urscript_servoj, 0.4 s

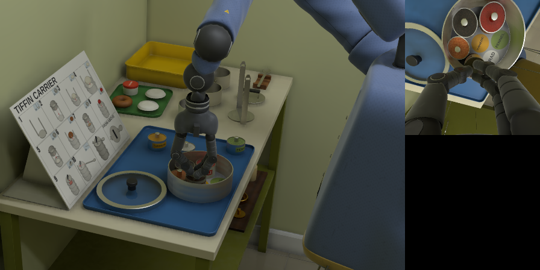R joints 120 11 -107 127 -65 18 -7, 511 82 90, -1 -1 -100, -86 -52 1, 0, tips 0 -11 177, 15 10 179, -15 9 178. Torso joints 555. Camera -228 1413 1011, 42 -77 -47, -86 -50 6
servoj([2.0988, 0.2006, -1.8637, 2.2104, -1.1269, 0.3161, -0.1147])
rq_move(255)
set_thumb([0.000, -0.011, 0.177])
set_index([0.015, 0.010, 0.179])
set_middle([-0.015, 0.009, 0.178])
set_torso([0.555])

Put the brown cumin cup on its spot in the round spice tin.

servoj([2.0706, 0.1840, -1.8926, 2.2061, -1.1109, 0.2717, -0.1123])
set_thumb([0.000, -0.008, 0.176])
set_index([0.015, 0.007, 0.178])
set_middle([-0.015, 0.006, 0.177])
set_torso([0.556])
